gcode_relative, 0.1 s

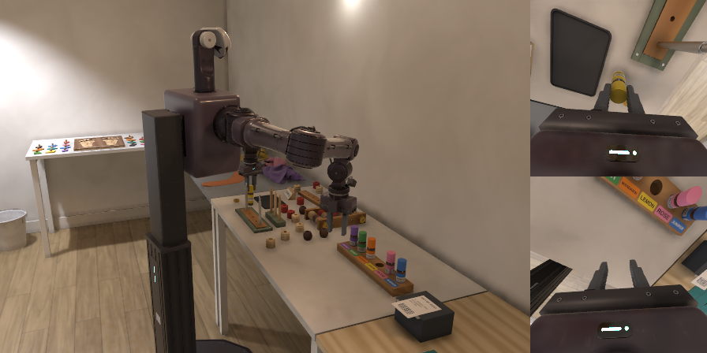R 336 -389 189, 0 0 -100, 41 -91 0, 40. L 460 390 88, -1 0 -100, -100 -6 1, 28. Base. Camera -604 -1431 809, 51 81 -30, 85 -53 0

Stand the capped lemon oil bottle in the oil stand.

T1 G91 G1 X-0.8 Y0.5 Z0.5
T2 G91 G1 X3.1 Y-0.9 Z16.2 A0.1 B0.1 C3.7 S0.0
